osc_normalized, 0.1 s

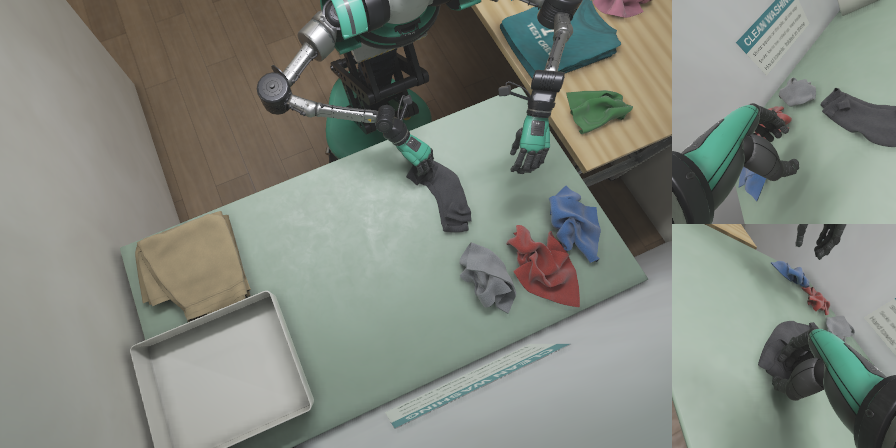R 527 -129 20, 13 10 -99, 80 58 16, 23, tips 15 29 124, 21 67 125, 4 66 124, -12 65 122, -28 67 109. L 678 74 151, 17 -11 -98, -85 48 -20, 45, tips 15 -17 125, 21 -77 125, 4 -76 125, -12 -77 122, -28 -79 110. Base. Camera 944 -578 1206, -27 10 -96, 40 92 -2

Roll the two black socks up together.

[-0.003, -0.001, -0.004, 0.000, 0.000, 0.000, 0.92, 0.010, 0.072, -0.023, 0.000, -0.035, -0.011, 0.000, -0.018, -0.005, 0.000, 0.000, 0.000, 0.000, 0.000, 0.000, 0.000, 0.000, 0.000, 0.000, 0.000, 0.000, 0.05, 0.000, 0.000, 0.000, 0.000, 0.000, 0.000, 0.000, 0.000, 0.000, 0.000, 0.000, 0.000, 0.000, 0.000, 0.000, 0.000, 0.000, 0.000]
